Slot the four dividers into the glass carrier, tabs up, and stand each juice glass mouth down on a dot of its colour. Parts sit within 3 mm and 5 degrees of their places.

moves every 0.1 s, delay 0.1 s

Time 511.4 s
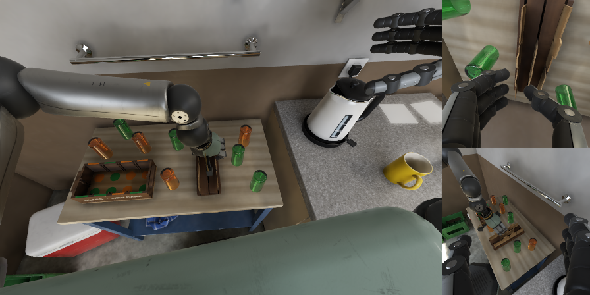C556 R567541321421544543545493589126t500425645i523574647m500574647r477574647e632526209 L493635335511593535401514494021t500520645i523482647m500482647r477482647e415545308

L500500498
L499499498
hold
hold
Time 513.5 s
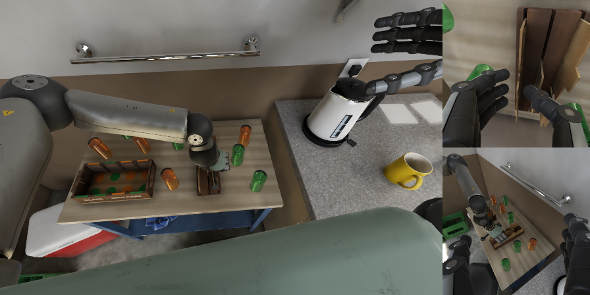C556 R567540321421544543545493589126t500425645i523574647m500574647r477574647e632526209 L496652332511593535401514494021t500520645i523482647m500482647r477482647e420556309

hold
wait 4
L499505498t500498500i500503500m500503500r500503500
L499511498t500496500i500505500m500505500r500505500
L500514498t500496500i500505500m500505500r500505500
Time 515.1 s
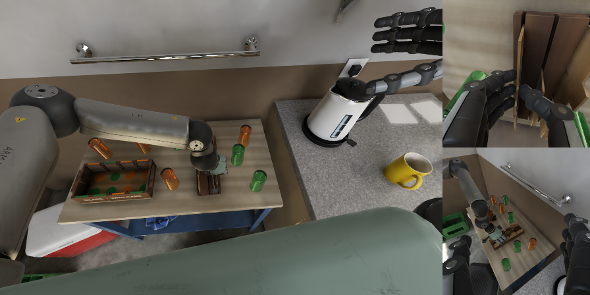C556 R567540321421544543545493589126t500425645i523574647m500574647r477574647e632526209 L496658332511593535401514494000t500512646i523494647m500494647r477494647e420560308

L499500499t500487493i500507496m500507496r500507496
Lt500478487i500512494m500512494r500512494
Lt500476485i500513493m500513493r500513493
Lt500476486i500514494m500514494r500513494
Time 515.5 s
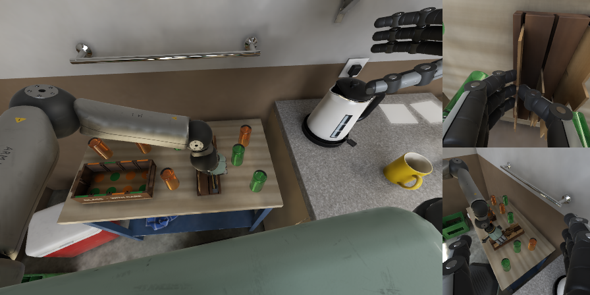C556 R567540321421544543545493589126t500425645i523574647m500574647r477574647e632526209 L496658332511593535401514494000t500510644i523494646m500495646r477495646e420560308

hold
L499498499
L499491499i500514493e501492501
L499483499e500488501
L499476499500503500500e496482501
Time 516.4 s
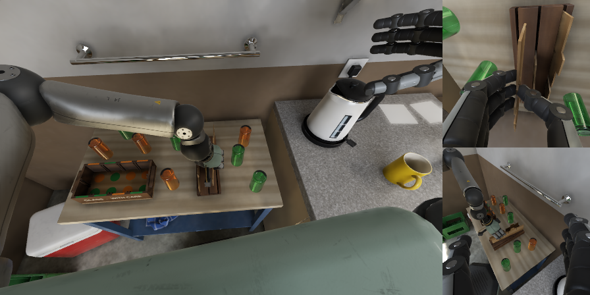C556 R567541321421544543545493589126t500425645i523574647m500574647r477574647e632526209 L490640331516593533401514509000t500509644i523495646m500495647r477495646e410547306

L459466495500518499500
L454474495500518499500e444484465
L452480495500519500500e448486461
L453485495499519500500
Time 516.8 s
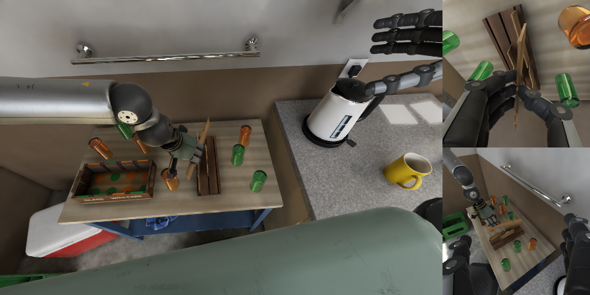C556 R567541321421544543545493589126t500425645i523574647m500574647r477574647e633526209 L472628330524593528407514535000t500509644i523495646m500495647r477495646e387540291

L453489495499518500500
L452493495500518500500
L452496494500519500500
L453497495500519500500
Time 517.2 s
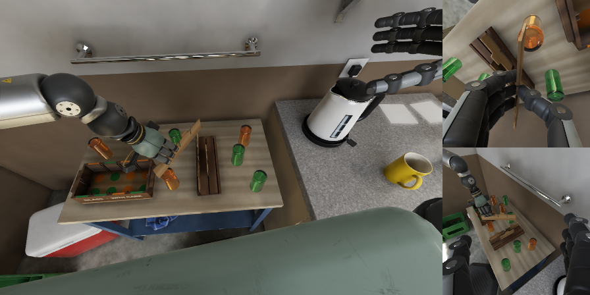C556 R567540321421544543545493589126t500425645i523574647m500574647r477574647e633526209 L452625327531593520421514559000t500509644i523495646m500495647r477495646e370540273

L453498495500519500500e481499468
L453500495500518500500e485498472
L453502495500518500500e488500476
L453504495500518500500e491501481
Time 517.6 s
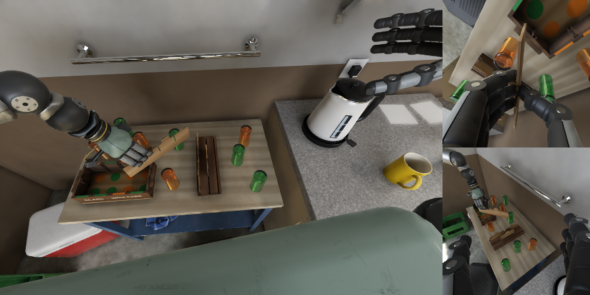C556 R567541321421544543545493589126t500425645i523574647m500574647r477574647e633526210 L432625325536593511439514578000t500509644i523495646m500495647r477495646e363540260

L452505495500519500500e494500486
L452507495500519500500
L450508495500519501500
L450510495500519501500
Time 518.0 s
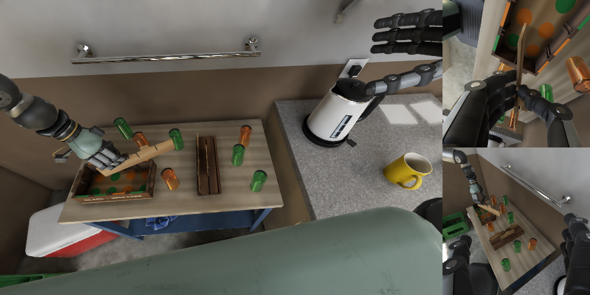C556 R567541321421544543545493589126t500425645i523574647m500574647r477574647e633526210 L414628324537593502460514591000t500509644i523495646m500495647r477495646e362540256

L450513494500518500500
L451517494501517500500
L454520495501517501500e505500512
L466521496500513501500e507500516
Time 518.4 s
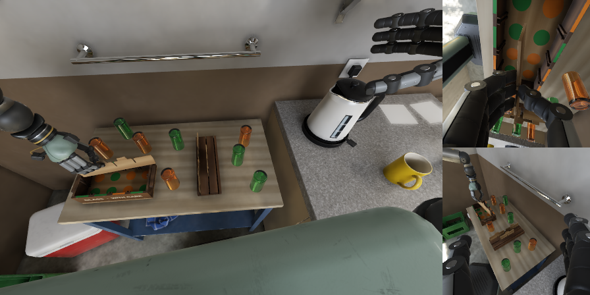C556 R567540321421544543545493589126t500425645i523574647m500574647r477574647e633526210 L390636321536593491488514598000t500509644i523495646m500495647r477495646e362541258

L480519498500509501500
L492512498500505500500
L498504498
L500499499501500501500
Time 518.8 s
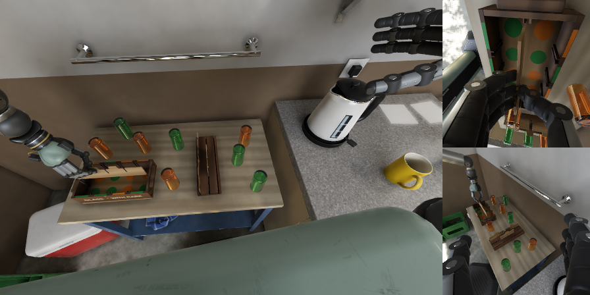C556 R567540321421544543545493589126t500425645i523574647m500574647r477574647e633526209 L384641320535593488497514599000t500509644i523495646m500495647r477495646e364542261

hold
hold
hold
hold
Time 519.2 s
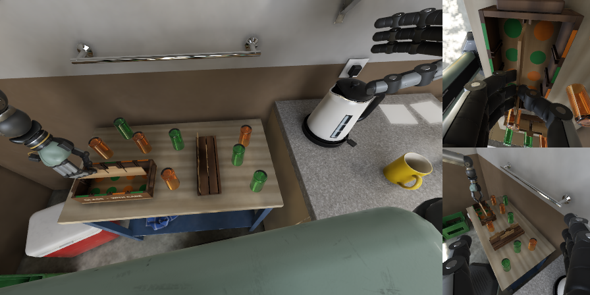C556 R567540321421544543545493589126t500425645i523574647m500574647r477574647e633526209 L384641320534593489496513599000t500509644i523495646m500495647r477495646e364542261

L501500500
L502500500
hold
hold
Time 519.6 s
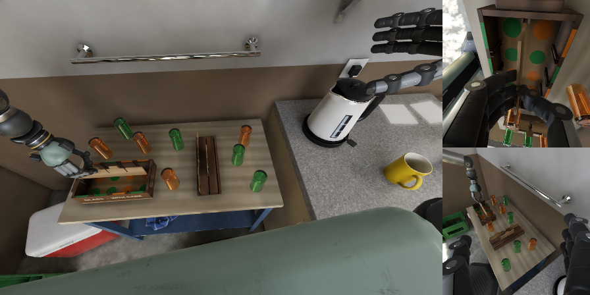C556 R567540321421544543545493589126t500425645i523574647m500574647r477574647e633526209 L385641321534593489496513599000t500509644i523495646m500495647r477495646e364542261

hold
L499500499500500498500
L497502498500500497500
L496504498501500496500
L498504498
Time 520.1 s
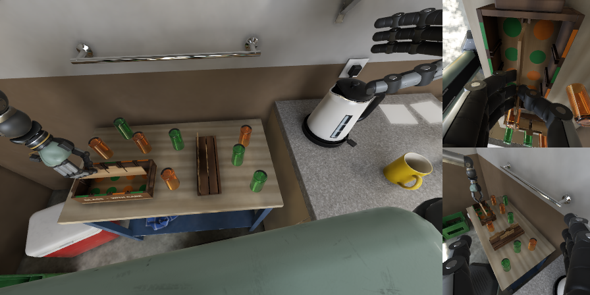C556 R567540321421544543545493589126t500425645i523574647m500574647r477574647e633526209 L384642320536592489497514599000t500509644i523495646m500495647r477495646e364542261

L499505499
L499504499
L498503499
L499502499500500501500
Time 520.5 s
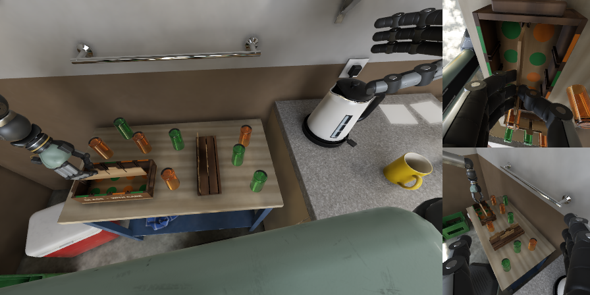C556 R567540321421544543545493589126t500425645i523574647m500574647r477574647e633526209 L383644320539592489497513599000t500509644i523495646m500495647r477495646e364544261

L501502499500500502500
L502503499500500503500
L502504499
L502505499500500501500
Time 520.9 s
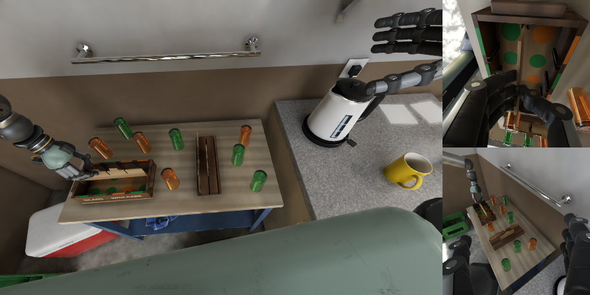C556 R567540321421544543545493589126t500425645i523574647m500574647r477574647e633526209 L383646320536593489497513599000t500509644i523495646m500495647r477495646e364544262

L502505499500500501500
L501505499
L500505499
L500505499
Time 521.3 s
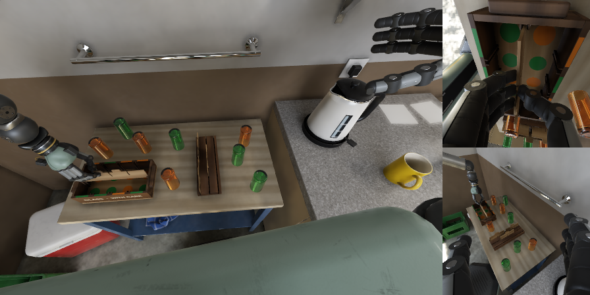C556 R567540321421544543545493589126t500425645i523574647m500574647r477574647e633526209 L384648320535593489497513599000t500509644i523495646m500495647r477495646e364545262

L500505499e500507501
L501505499e500507501
L500505499i500513494m500514493e500505502
L500505499e501504502
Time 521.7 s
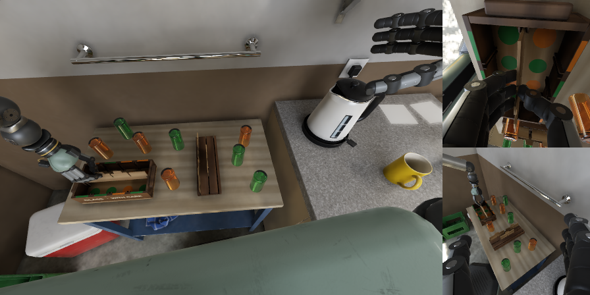C556 R567541321421544543545493589126t500425645i523574647m500574647r477574647e633526209 L384651320535593489497513599000t500509644i523495646m500495647r477495646e364548263

L501505499
L500504499
L500504499
L501505499
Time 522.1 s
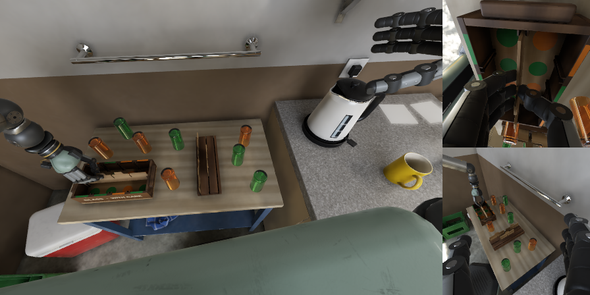C556 R567540321421544543545493589126t500425645i523574647m500574647r477574647e633526209 L384653320535593489497513599000t500509644i523495646m500495647r477495646e364549263

L500505499
L500505499
L501505499
L501505499
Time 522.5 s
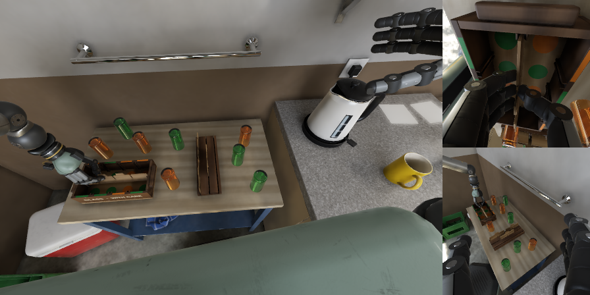C556 R567540321421544543545493589126t500425645i523574647m500574647r477574647e633526209 L384655320535593489497513599000t500509644i523495646m500495647r477495646e365550264

L500505499
L501505499
L500505499
L500505499
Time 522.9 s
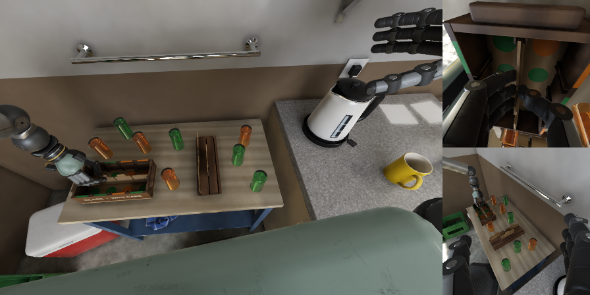C556 R567540321421544543545493589126t500425645i523574647m500574647r477574647e633526209 L384658320535593489496513599000t500509644i523495646m500495647r477495646e365551265

L501503499
L500499499
hold
hold
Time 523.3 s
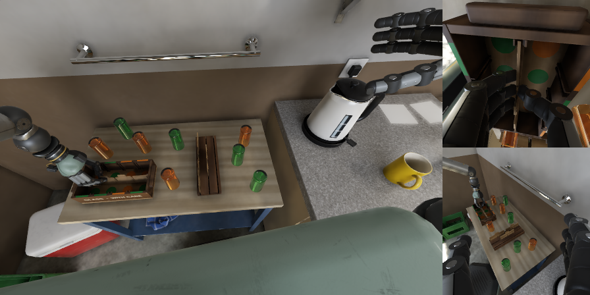C556 R567540321421544543545493589126t500425645i523574647m500574647r477574647e633526210 L384659321535593489496513599000t500509644i523495646m500495646r477495646e365551265

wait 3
L501500499t500483491i500509496m500510495r500509496
Lt500495498i500503499m500503499r500503499
Lt500501500i500499500m500499500r500499500
hold
Lt500501500i500499500m500499500r500499500
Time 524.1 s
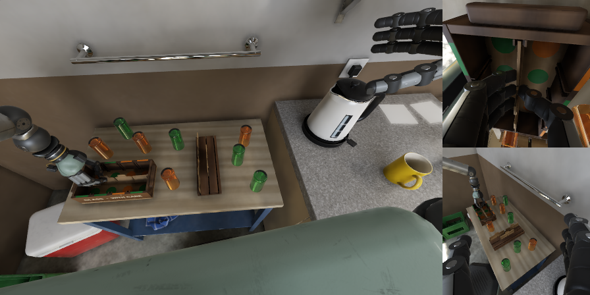C556 R567540321421544543545493589126t500425645i523574647m500574647r477574647e633526209 L384659320535593489496513599000t500511645i523493647m500493647r477493647e365551265

Li500499500r500499500
L500500499t500503500i500497500m500497500r500497500
Lt500506500i500493500m500492500r500493500
Lt500506500m500493500
L500495499t500502500i500497500m500497500r500497500
